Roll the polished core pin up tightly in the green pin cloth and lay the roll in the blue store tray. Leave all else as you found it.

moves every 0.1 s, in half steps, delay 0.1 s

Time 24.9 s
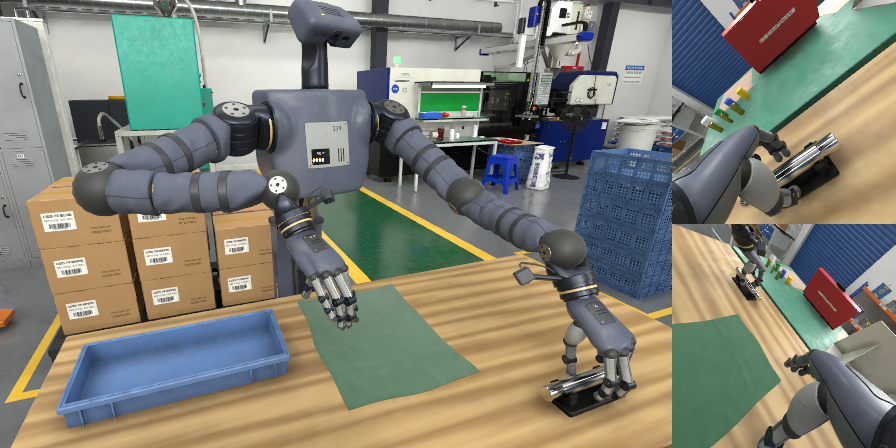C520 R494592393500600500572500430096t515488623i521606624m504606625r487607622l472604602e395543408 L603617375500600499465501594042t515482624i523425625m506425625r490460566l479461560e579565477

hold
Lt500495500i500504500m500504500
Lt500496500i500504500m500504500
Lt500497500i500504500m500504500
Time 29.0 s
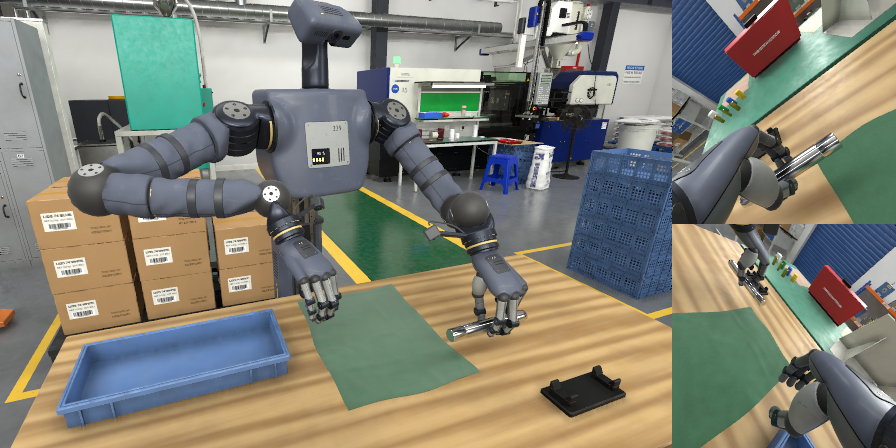C520 R488599403500600500572500431040t515520624i521575625m504576625r488577622l472579609e390544412 L568606400500600500460500592017t516472624i524440625m507440624r490458556l478459551e581582497

R491508515 L420502558502498501500
R493506512 L421502555502496501500
R494506510 L421502555
R494506510 L427502552502498500500e474520513
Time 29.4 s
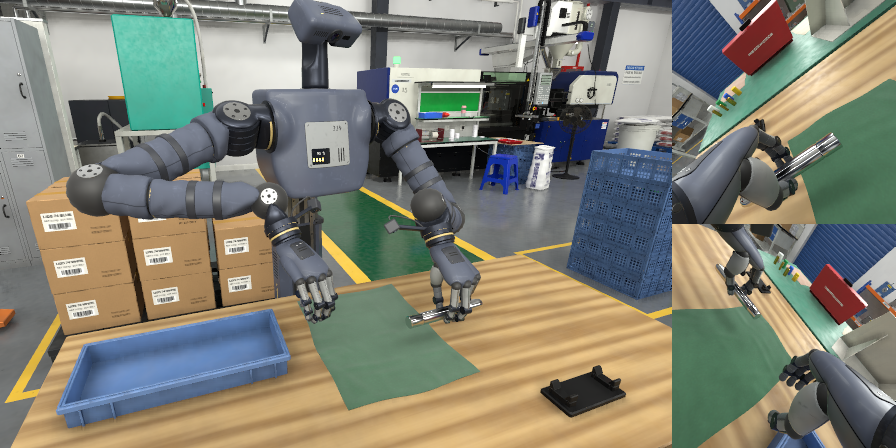C520 R487601406500600500572500431043t515518624i521576625m504576625r488577622l472579609e388545413 L551608412499600500457500590017t516472624i524440625m507440624r490458556l478459551e575588502

R494506510 L435502545502498500500e475516508
R496504507 L451500535500498500500e479514505
R498502507 L465498523e485510504
L483498513e492504500
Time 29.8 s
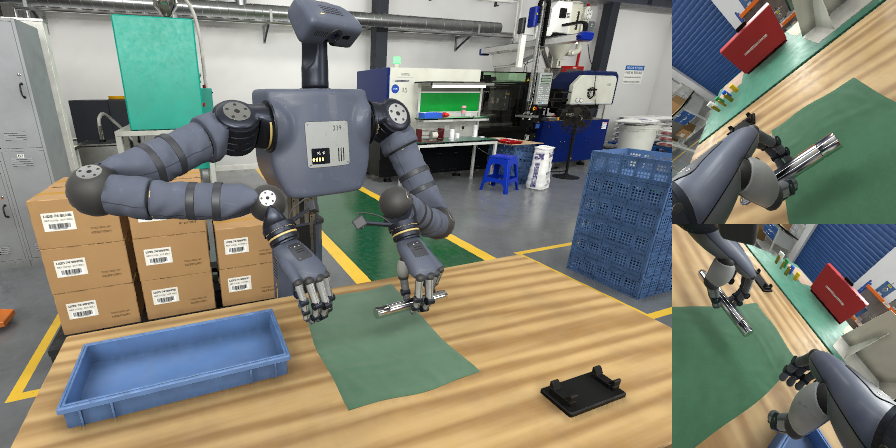C520 R485602408500600500572500431043t515518624i521576625m504576625r488577622l472579609e387545414 L537609422500600500456500590017t516472624i524440625m507440624r490458556l478459551e570592505

L495496503e498500499
R500500500 Le499500496
L500496500
hold
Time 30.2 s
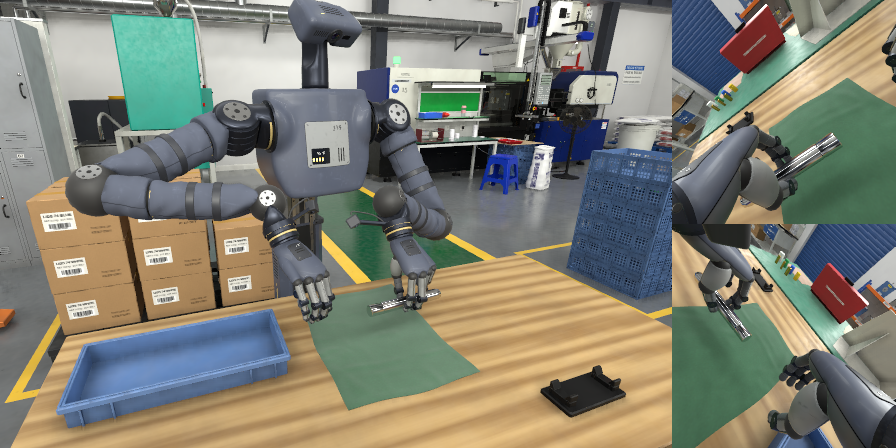C520 R485603408500600500572500431043t515518624i521576625m504576625r488577622l472579609e387545414 L535609423500600500456500590017t516472624i524440625m507440624r490458556l478459551e569593505

hold
L500498502
hold
R499498502
L499496502
